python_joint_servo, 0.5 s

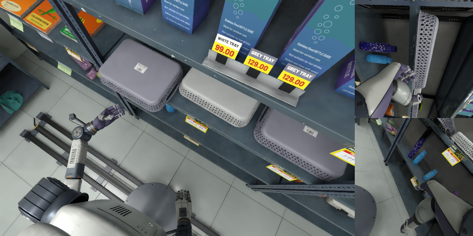R joints -48 27 -23 126 -9 -31 7, 196 -127 682, 10 1 -99, 84 54 9, 96, tips 15 -12 123, 21 106 124, 4 106 125, -13 107 122, -28 104 102. L joints -18 12 31 95 123 -62 33, 431 349 911, 38 -74 55, -89 -14 43, 44, tips 15 -17 124, 21 -76 125, 4 -77 125, -13 -78 122, -27 -80 109. Torso joints 700. Base. Camera 276 -85 1767, 29 17 -94, 47 -88 -2
right.servo_j([-0.845, 0.465, -0.406, 2.202, -0.160, -0.534, 0.118])
right.gripper.move(0.096)
right.move_thumb(0.015, -0.012, 0.123)
right.move_index(0.021, 0.106, 0.124)
right.move_middle(0.004, 0.106, 0.125)
right.move_ring(-0.013, 0.107, 0.122)
right.move_little(-0.028, 0.104, 0.102)
left.servo_j([-0.309, 0.215, 0.549, 1.659, 2.152, -1.080, 0.573])
left.gripper.move(0.044)
left.move_thumb(0.015, -0.017, 0.124)
left.move_index(0.021, -0.076, 0.125)
left.move_middle(0.004, -0.077, 0.125)
left.move_ring(-0.013, -0.078, 0.122)
left.move_little(-0.027, -0.080, 0.109)
torso.move(0.700)
base.move(0.000, 0.000, 0.000)

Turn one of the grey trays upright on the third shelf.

left.servo_j([-0.269, 0.181, 0.488, 1.513, 2.328, -1.068, 0.688])
left.gripper.move(0.045)
